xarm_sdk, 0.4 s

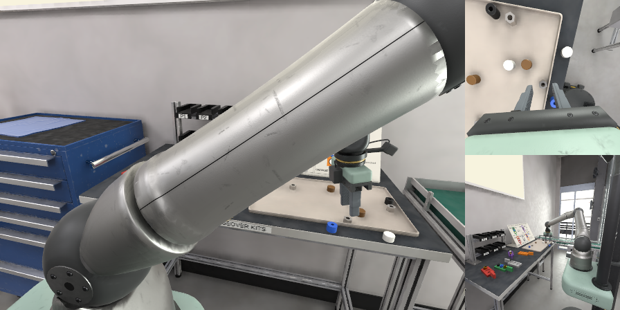R 441 -365 55, 5 -16 -99, -97 -26 0, 39. Base. Camera -149 -199 385, 91 22 -35, 24 -97 1
arm.set_servo_cartesian([441.3, -364.7, 55.0, -179.8, -9.8, -75.3])
arm.set_gripper_position(305)
base.move(0.0, 0.0, 0.0)

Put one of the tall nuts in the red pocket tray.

arm.set_servo_cartesian([441.1, -364.4, 35.1, -179.8, -10.0, -74.7])
base.move(0.0, 0.1, 0.0)
